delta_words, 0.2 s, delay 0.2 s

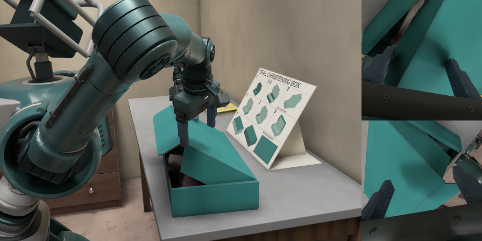R 30 274 800, 0 95 33, -68 24 -69, 90. L 5 345 1147, 6 90 -42, 65 -36 -67, 79. Base. Camera 497, -1 29 96, 100 4 0

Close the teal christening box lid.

R left 11 up 5 away 9 tipnear 4 cw 8 tipleft 2 L down 1 tipaway 0 close 1 B500500500
